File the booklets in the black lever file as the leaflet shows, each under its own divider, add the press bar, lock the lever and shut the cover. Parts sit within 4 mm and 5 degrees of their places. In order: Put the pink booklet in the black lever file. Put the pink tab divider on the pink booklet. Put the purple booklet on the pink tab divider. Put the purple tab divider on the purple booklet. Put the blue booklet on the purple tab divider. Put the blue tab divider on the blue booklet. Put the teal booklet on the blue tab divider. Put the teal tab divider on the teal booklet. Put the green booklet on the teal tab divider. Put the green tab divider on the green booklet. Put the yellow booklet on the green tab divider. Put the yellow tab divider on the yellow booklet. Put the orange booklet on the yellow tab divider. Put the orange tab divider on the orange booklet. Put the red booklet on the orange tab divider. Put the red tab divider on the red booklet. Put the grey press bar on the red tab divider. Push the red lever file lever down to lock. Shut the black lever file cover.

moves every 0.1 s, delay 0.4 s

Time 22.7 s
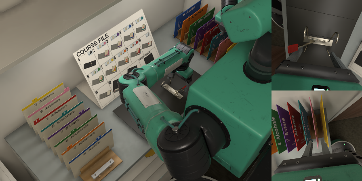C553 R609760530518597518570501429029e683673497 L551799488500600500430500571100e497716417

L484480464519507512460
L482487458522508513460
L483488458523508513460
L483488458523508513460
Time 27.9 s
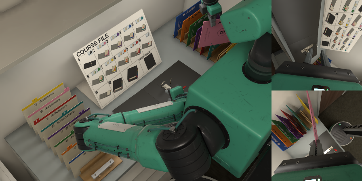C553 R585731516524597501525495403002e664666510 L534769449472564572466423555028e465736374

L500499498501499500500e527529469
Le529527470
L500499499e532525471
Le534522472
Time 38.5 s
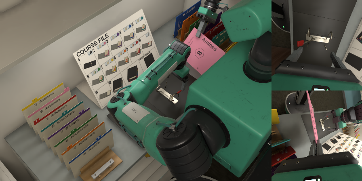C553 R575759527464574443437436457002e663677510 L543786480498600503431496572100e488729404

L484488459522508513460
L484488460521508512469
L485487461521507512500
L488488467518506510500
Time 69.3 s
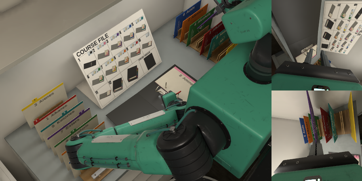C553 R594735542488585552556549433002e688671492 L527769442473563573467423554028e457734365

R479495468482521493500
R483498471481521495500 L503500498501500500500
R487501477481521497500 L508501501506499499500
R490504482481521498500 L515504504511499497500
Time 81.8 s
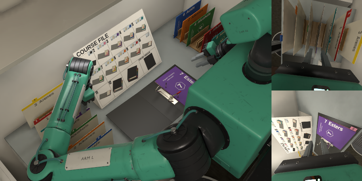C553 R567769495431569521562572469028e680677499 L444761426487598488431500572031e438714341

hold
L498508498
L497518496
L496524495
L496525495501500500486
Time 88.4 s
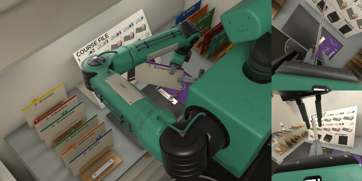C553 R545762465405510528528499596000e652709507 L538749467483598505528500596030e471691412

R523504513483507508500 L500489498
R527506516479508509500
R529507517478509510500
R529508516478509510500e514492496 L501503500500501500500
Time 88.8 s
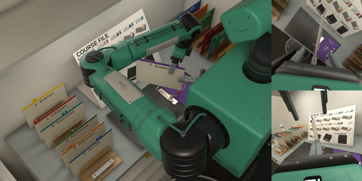C553 R548763467405509530531506595000e655708506 L538738467483598506528499596106e470685413

R529508515478509510500e512492497 L502509502500504499500
R525509513478509511500e508497497 L505515505501507498500
R519513508478509512500 L506521507501509498500
R513517503479509514500 L508526509501510497500
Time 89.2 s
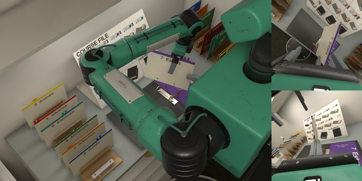C553 R559766474408506539538538584000e663705504 L538737467483598505528500596110e470685413

R507520498480509515500 L509530510501512497500
R504522495480509515500 L510531510502513497500
R503523494480508515500 L510532510502513497500
R504523494480508515500e485527492 L510532510502511497500
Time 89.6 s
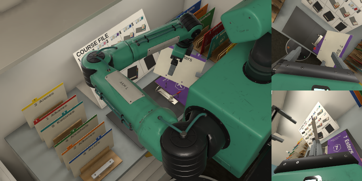C553 R568770478412506547539565565000e665705502 L540743469486599507536499593110e471688413

R504522494481509514500e485526491 L510531510501508497500
R502523494481508514500 L510530509501505498500
R500522494482505514500 L508527507
R498518494486503513500 L506521504
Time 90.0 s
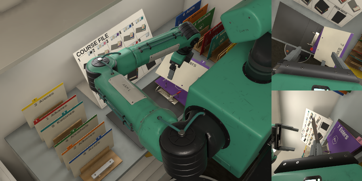C553 R571780477418501557525590534000e658719499 L544759475492599511554495584110e475697414

R497513495490502510500 L505516503
R498507496494500506500 L503509502
R499502498 L501504500
hold
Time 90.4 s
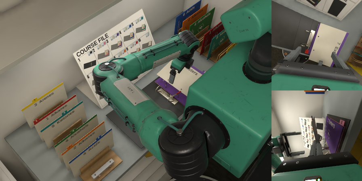C553 R572790475424501565507600507000e654729494 L548771479495599512559493581110e480703414

hold
R500499498500500500500
hold
hold
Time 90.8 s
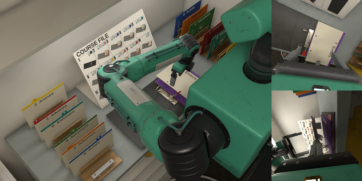C553 R571793475424499565499600499000e653730493 L549775480495599512559493581110e482705415

R500499499 L500498498
hold
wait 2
R497500500500501500500
R495501500500502499500
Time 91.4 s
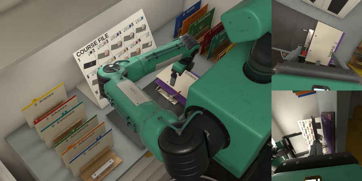C553 R571793474424500565499600499000e653731493 L549775480495599512559493581110e481705415

R495501499499501498500
R498501499497501498500
R500502499496500497500
R501503499496500496500
R500501499497500497500
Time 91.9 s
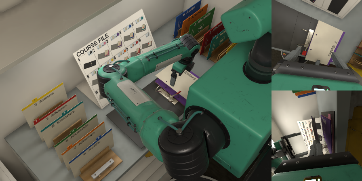C553 R569794475425501566500600498000e652731493 L549775480495599512558493581110e481705415

hold
hold
hold
R500510499e493504500
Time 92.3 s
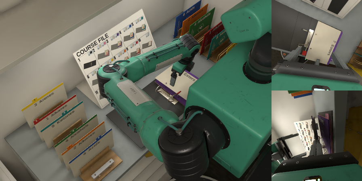C553 R569795475425508566505600493000e653730494 L549775480495599512559493581110e481705415

R500518499501500499514
R500514499501500499507
R500504498500500500500
hold
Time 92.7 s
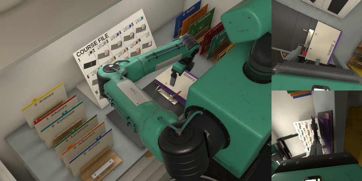C553 R569796475425509566505600492000e652730494 L549775480495599512558493581110e481705415

hold
R500499499
R502499498 L500499498500500500460
R510497491 L498499496502499499460
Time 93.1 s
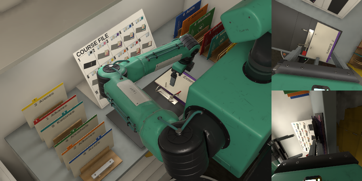C553 R569800475425509566505600493004e651732493 L549775480495599512558493581110e481705415

R518494483500500500505 L497498493504496499460
R523491478 L496498490505494499460
R521488480500500499522 L496498489506493498460
R515487491497498496500e511486507 L494498488508491497500e484503488
R506485505493496493500 L493498486509490497500
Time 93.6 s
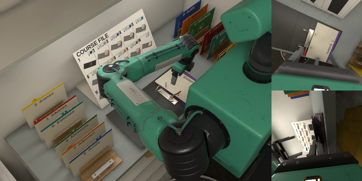C553 R572800473425509566505600493004e653732492 L548775479496599514557491581072e479705413

R502482514489494488500 L492498485509489497500
R502477518486493484500 L492498484509489497500
R502474524484493483500 L492497483510489497500
R499473530483494483500 L492497483510489497500
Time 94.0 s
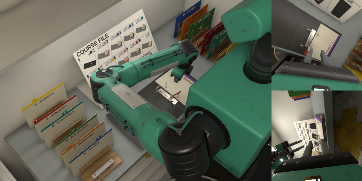C553 R579795467425514564509599490030e658726494 L546774475496597523547481586028e473707408

R494474539482497483500 L492497484510489496500
R489477543482501485500 L492498485509489497500
R489480539484502488500 L492498486508490497500
R490482535486502489500 L493498488507491498500
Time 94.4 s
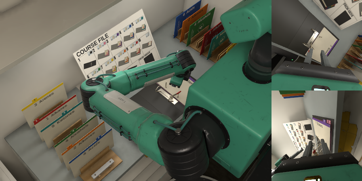C553 R580786477426543551533590471030e671699501 L543773469496593536532467589028e466711400

R492484532488501490500 L495498489506493498500
R492485531488502490500 L495498489506493498500
R492485530489502490500 L494498489506493498500
R492485530489502490500 L494498489506493498500
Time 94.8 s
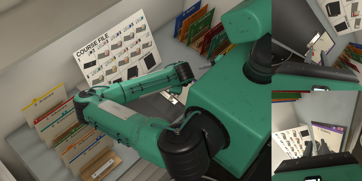C553 R576777494438569538549572451030e680681499 L539772463494588546516455588028e462716393

R492485534489502489500 L494497488507492498500
R490485541488502487500 L493497486508490498500
R488485547489502485500e472500521 L492497485509489497500
R488487551492502484500 L490498484510489497500
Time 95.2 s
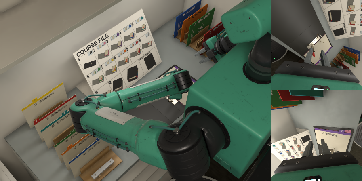C553 R573770508449582526557555439030e680677499 L537772459491584553506447585028e459719387

R488490555496502483500 L490497483510489497500
R489494557499502482500 L491497482510489497500
R490495559502501482500 L491497483510489497500
R490497559504501482500e446502521 L492497484509489497500e499511483
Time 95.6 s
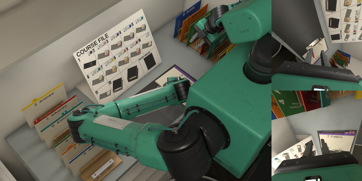C553 R569764527466593513563533430030e670677506 L534771454486578561492438578028e458725379

R490498559505501482500e442501519 L493497486508490497500
R490498559505501483500e439501516 L494498488507492498500
R492498552504500484500 L495498490505494499500
R494498540504500487500 L496498492504496499500
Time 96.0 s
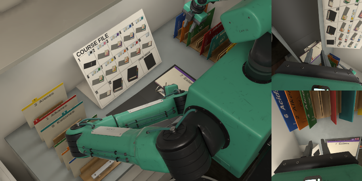C553 R564762552491599512568515428030e650679516 L529770447479570569477428566028e457731370

R497499525503500492500 L498499495503497499500
R500499511502500496500 L499499496
R502500502
hold
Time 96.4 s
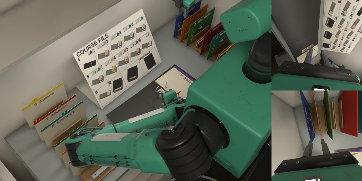C553 R560761573511598516570503428030e632679520 L527770443474564572469424557028e457733366

hold
hold
hold
L500500499
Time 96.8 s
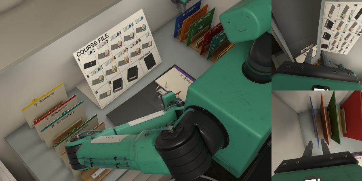C553 R560761580519597517570499428030e624679521 L526769442473563573467423554028e458734365

L500500499
hold
R500499498
hold
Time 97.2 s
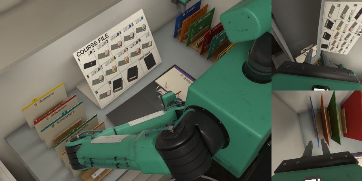C553 R559761580519597518570500428030e624680521 L526770442472563573467423554028e457734365

R500500498
R502512500501500500500
R505526502501500500489
R506533503
R505530503500500501480
R503518501
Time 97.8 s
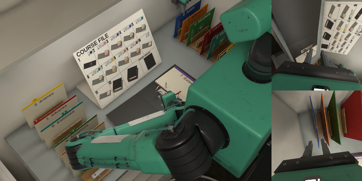C553 R560762580519597518570500428030e624681521 L526770442472563573467423554028e457734364

R502507499501500500500
hold
R501507500
hold
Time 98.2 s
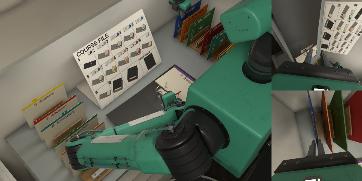C553 R561773582518597518570500428002e622686521 L526770442472563573467423554028e457734365

hold
hold
R501505499
R502492499e502493501
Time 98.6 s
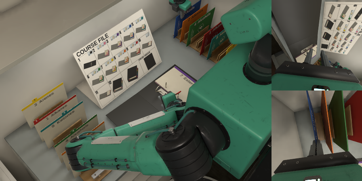C553 R562773581518597518570500428002e622686520 L526770442472563573467423554028e457734365

R502475498502500501500
R503455496504500504500
R506445491507500507500
R511445487512500512500
R515453482516500516500
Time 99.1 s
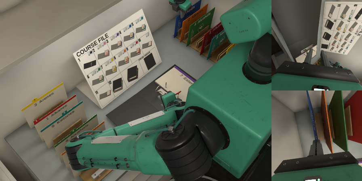C553 R562770582518596519569501428002e624683521 L526770443473563573467423554028e457734365

R518457480518500518500
R518458479518500519500
R516461470514503515500
R514466458508507510500
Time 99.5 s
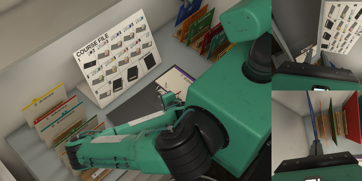C553 R566750577504594534568523430002e646675517 L526770442473563573467423554028e457734364

R510476447499511501500
R507487439491515494500e495494503 Le501500501
R504492434486517491500e483494510
R504493434484518490500e479496511
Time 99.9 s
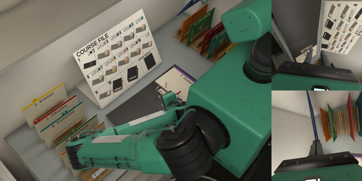C553 R573734565487584553557551435002e668673507 L527770442472563573467423554028e457734364

R504495438483519491500e477497511
R503496444482520492500e476497511
R500498455482520494500e478497510 Le500499500
R498501465481520495500 L501500499
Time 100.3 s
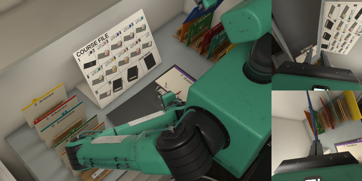C553 R575730539506592540543534416002e665671509 L526770442472563573467423554028e457734364

R495503475481521497500 L507501501505500499500
R494505480481521499500 L514503503510499497500
R493505483482521500500 L523507505517499495500
R493504485483521500500 L529509508522498493500
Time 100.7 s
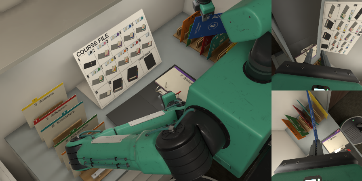C553 R576729521519597516522511403002e659670512 L526770442472563573467423554028e458734364

R492505486483521500500 L534510508525498492500e527528496
R491508486483521501500 L535510508526498492500e530527499
R489513488485522503500 L535510508527498492500e533525500
R487517491487522505500 L534509507527499492500e536523501
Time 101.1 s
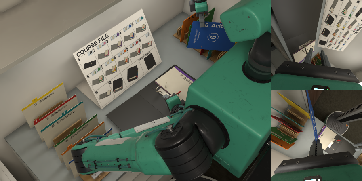C553 R573732514520597483492484402002e655671514 L533772445474551582462416539028e462739363

R487522492488523507500 L535509506527499492500e539522505
R486525494489524508500 L534509505526498492500e543520509
R486526495490524508500 L533509505526498492500e546517511
R485527496491524508500 L532509505525499492500e549514513
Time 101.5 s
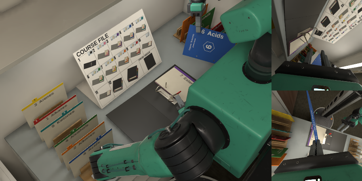C553 R568737509505589454460460418002e656675514 L549777449475515596450414501028e479753362

R482532495492521507500 L526506507521499493500
R479536494493517506500 L518502510516499495500
R479535493496510504500e486513505 L506498516510500497500
R483528494e483510506 L497494519
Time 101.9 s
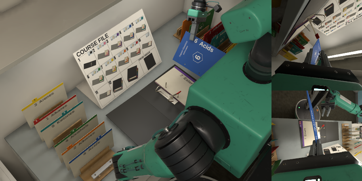C553 R562748507477580444441443443002e660679511 L563782452473482595441426469028e498761366

R489517495 L495494514
R496506497500500500500
hold
hold
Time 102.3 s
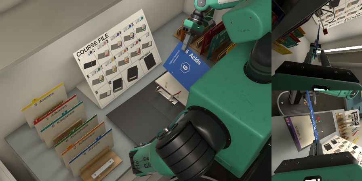C553 R554763506463574444437436457002e656684513 L567782458471469590437435457028e507761371

hold
hold
hold
R499498499
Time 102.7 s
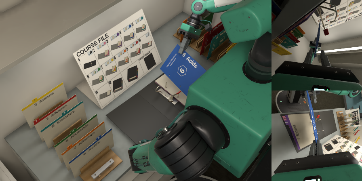C553 R553764505463574444437436457002e655685513 L567781460471469591437435458028e507761372

hold
hold
hold
L494497511500499500500
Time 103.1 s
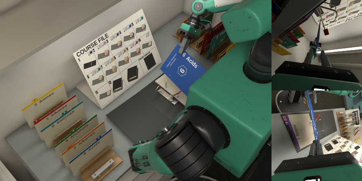C553 R553764506463574444437436457002e655685513 L566781460471469591437435458028e507761372

L488495522501499500492
L487492527
L491492523500500500472
L496494513
L498497504
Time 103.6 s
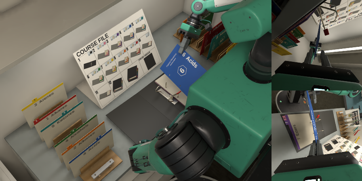C553 R553764505463574444437436457002e655685513 L565780463470469590438435457028e507760374

hold
hold
hold
hold
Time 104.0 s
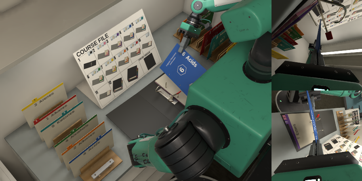C553 R552764507463574444437436457002e655685513 L562778471471468590438435457002e506758377

hold
R501501494500500499528
hold
hold
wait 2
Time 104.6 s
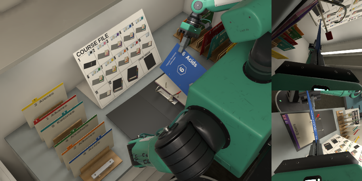C553 R552764507463574444437436457002e655685513 L562778471471468590437435457002e506758377

hold
R501497500500500500540 L501500498e500499504
R505488507500500500540 L506503497498499504500e504500504
R509480512501499500540 L511507497494498509500e508501502
R506483503505497496540 L511511498489496513500e507501500
R499492489511494492538 L507512500486495517500
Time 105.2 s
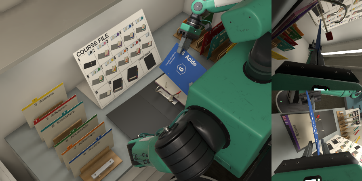C553 R553764505463574444436436457030e655685513 L562778471470469590438435457002e506758377

R490503475515492489500 L503512501485495519500
R485510467517491487500 L500512501484495519500
R484514463518490486500e457499514 L501513502483495520500
R484515465518490487500e451498514 L501513502484495520500
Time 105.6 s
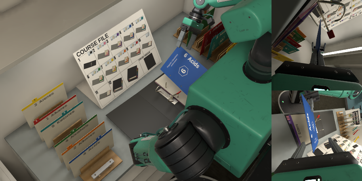C553 R555759508468578447435441452104e656682513 L566782471471475592450422463002e509759377

R483522467514492490500 L501512500485496518500
R482529471509495494500 L499512498486497516500e502498503
R485529477504498497500 L499510498489498513500
R489523486 L498507498493499509500
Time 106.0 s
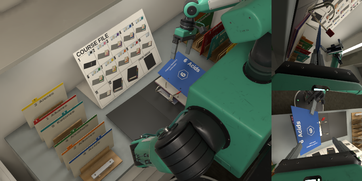C553 R549763495490593465434468432110e639681519 L566788472469489594477404482002e510759377

R494513492500500500500 L500504497496500505500
hold
L500499499500500500500
hold
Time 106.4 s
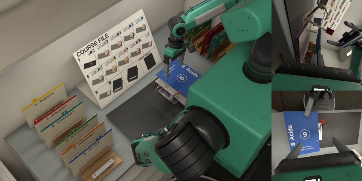C553 R542775485500597476436481425110e624687520 L565793472466500594499400499002e510759378

hold
hold
L500498498
hold
